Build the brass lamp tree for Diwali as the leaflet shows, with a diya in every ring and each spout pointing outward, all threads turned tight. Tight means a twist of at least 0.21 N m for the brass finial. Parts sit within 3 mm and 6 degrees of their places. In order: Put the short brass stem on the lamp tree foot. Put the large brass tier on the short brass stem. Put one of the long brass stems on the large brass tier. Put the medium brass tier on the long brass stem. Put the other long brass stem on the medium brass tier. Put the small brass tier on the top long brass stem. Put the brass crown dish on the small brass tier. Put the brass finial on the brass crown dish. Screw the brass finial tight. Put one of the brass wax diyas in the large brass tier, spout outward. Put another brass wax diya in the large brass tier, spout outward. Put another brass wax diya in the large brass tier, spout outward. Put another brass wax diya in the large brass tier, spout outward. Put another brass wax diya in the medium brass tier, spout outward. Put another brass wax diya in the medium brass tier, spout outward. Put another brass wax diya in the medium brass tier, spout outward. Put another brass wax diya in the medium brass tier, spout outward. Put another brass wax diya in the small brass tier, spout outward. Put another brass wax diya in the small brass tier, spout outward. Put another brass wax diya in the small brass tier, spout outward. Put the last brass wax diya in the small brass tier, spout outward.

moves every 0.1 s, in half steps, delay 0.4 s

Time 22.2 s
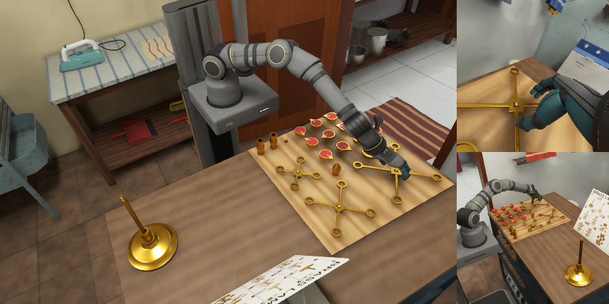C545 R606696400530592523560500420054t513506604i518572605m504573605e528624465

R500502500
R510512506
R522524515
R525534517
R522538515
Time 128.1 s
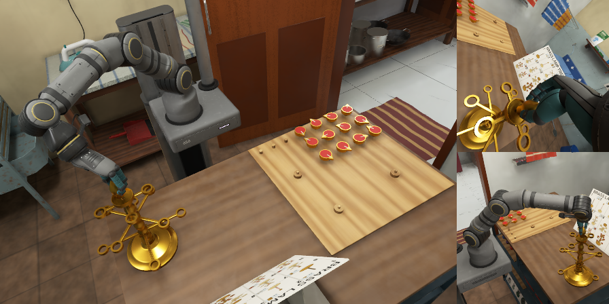C545 R416636356500600500588500453020t513520604i518552605m503554605e416592439

hold
hold
R499502497502544501500
R499502495502588501500
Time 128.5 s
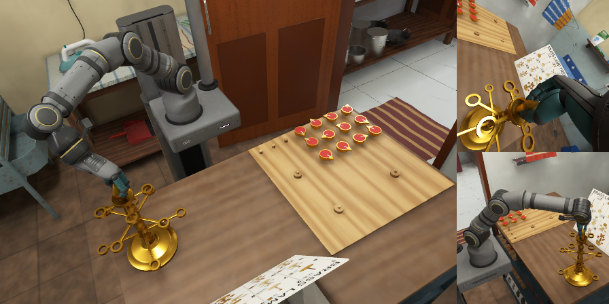C545 R417639356500600500588500453020t513521604i518552605m503554605e416592440

R499502495500628500500
R496502495500644500500
R493502496499648502500
R492502498499646502500
R492502498497644501500e571482533
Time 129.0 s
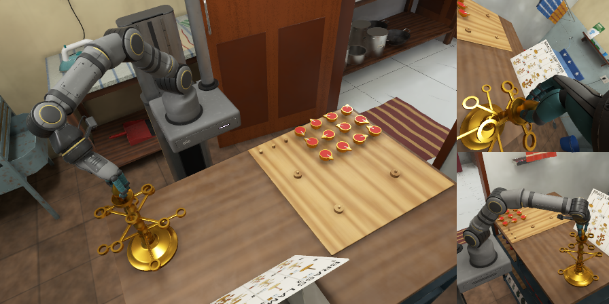C545 R417639356500600500580500439020t513520604i518552605m503554605e418589443

R491502500497640501500e568494509
R493502501497642501500t499512497m500491497
R490502501499646502500
R490502501500650504500
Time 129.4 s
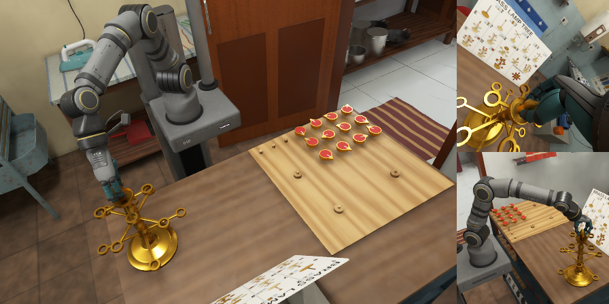C545 R417639355500600502525502403020t513521604i518552605m503554605e429581455

R491500504500652504500
R493500505501654505500
R493500508501654505500
R496502507502630504500
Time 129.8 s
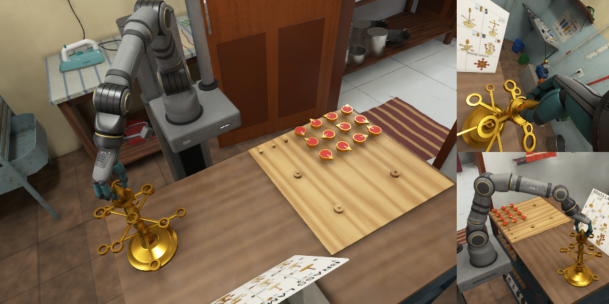C545 R416639354502600501452502412020t513521604i518553605m503555605e439581454

R498504508502596504500t497513497i499495499m501495498
R501502507502558501500t499506499i500498499m500498499
R501500507503528499500t501500500i500501500m500501500
R501500505503480499500t501499500i500501500
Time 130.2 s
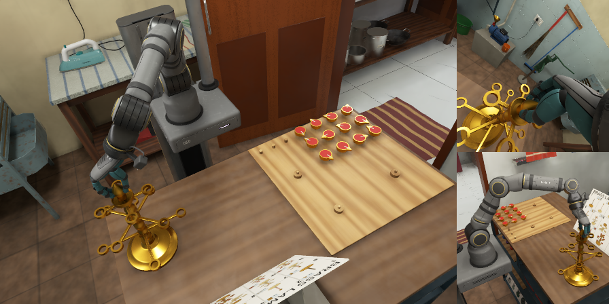C545 R415639354501600499401501483020t514520604i518552605m503553605e447590440

R501500503503428499500t500499500i500502500m500502500
R503500502502382501500t499499500i500503500m500503500
R503500502502358501500t499497500i500504500m500504500
R506500501502348501500t499497499i500504500m500504500
